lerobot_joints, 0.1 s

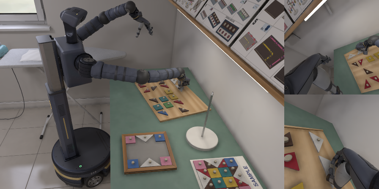R joints 79 34 -87 40 105 -45 -29, 751 -316 835, 4 2 -100, 89 45 5, 4, tips 17 32 106, 18 59 108, 6 44 74, -10 40 66, -21 40 59. L joints 119 -1 -75 68 76 -101 67, 538 -91 1218, 0 0 -100, -100 0 0, 96, tips 15 12 123, 21 -106 124, 4 -106 125, -13 -107 122, -28 -104 102. Torso joints 623. Base. Camera -251 -1422 1740, 42 72 -56, 87 -49 2
{"right_j1.pos": 79.5, "right_j2.pos": 34.0, "right_j3.pos": -87.2, "right_j4.pos": 40.2, "right_j5.pos": 105.0, "right_j6.pos": -45.1, "right_j7.pos": -29.5, "right_grip.pos": 4, "right_thumb_x.pos": 17.5, "right_thumb_y.pos": 31.9, "right_thumb_z.pos": 106.4, "right_index_x.pos": 18.2, "right_index_y.pos": 58.5, "right_index_z.pos": 108.2, "right_middle_x.pos": 6.1, "right_middle_y.pos": 43.5, "right_middle_z.pos": 73.9, "right_ring_x.pos": -9.9, "right_ring_y.pos": 39.9, "right_ring_z.pos": 66.0, "right_little_x.pos": -21.0, "right_little_y.pos": 39.6, "right_little_z.pos": 59.1, "left_j1.pos": 118.6, "left_j2.pos": -1.5, "left_j3.pos": -74.5, "left_j4.pos": 67.8, "left_j5.pos": 76.0, "left_j6.pos": -101.2, "left_j7.pos": 66.8, "left_grip.pos": 100, "left_thumb_x.pos": 15.1, "left_thumb_y.pos": 12.0, "left_thumb_z.pos": 123.1, "left_index_x.pos": 21.1, "left_index_y.pos": -105.7, "left_index_z.pos": 124.2, "left_middle_x.pos": 4.0, "left_middle_y.pos": -106.2, "left_middle_z.pos": 125.3, "left_ring_x.pos": -12.5, "left_ring_y.pos": -106.9, "left_ring_z.pos": 121.6, "left_little_x.pos": -28.1, "left_little_y.pos": -104.4, "left_little_z.pos": 102.2, "t1.pos": 623.0, "forward.pos": 0.0, "left.pos": 0.0, "turn_left.pos": 0.0}

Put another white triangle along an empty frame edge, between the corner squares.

{"right_j1.pos": 79.5, "right_j2.pos": 34.1, "right_j3.pos": -87.2, "right_j4.pos": 40.2, "right_j5.pos": 105.0, "right_j6.pos": -45.1, "right_j7.pos": -29.4, "right_grip.pos": 0, "right_thumb_x.pos": 18.4, "right_thumb_y.pos": 36.6, "right_thumb_z.pos": 104.3, "right_index_x.pos": 19.2, "right_index_y.pos": 53.9, "right_index_z.pos": 105.1, "right_middle_x.pos": 6.1, "right_middle_y.pos": 43.5, "right_middle_z.pos": 70.9, "right_ring_x.pos": -9.9, "right_ring_y.pos": 39.9, "right_ring_z.pos": 63.0, "right_little_x.pos": -21.0, "right_little_y.pos": 39.6, "right_little_z.pos": 56.1, "left_j1.pos": 118.6, "left_j2.pos": -1.5, "left_j3.pos": -74.5, "left_j4.pos": 67.9, "left_j5.pos": 76.1, "left_j6.pos": -101.2, "left_j7.pos": 66.9, "left_grip.pos": 100, "left_thumb_x.pos": 15.1, "left_thumb_y.pos": 12.0, "left_thumb_z.pos": 123.1, "left_index_x.pos": 21.1, "left_index_y.pos": -105.7, "left_index_z.pos": 124.2, "left_middle_x.pos": 4.0, "left_middle_y.pos": -106.2, "left_middle_z.pos": 125.3, "left_ring_x.pos": -12.5, "left_ring_y.pos": -106.9, "left_ring_z.pos": 121.6, "left_little_x.pos": -28.1, "left_little_y.pos": -104.4, "left_little_z.pos": 102.2, "t1.pos": 623.0, "forward.pos": 0.0, "left.pos": 0.0, "turn_left.pos": 0.0}
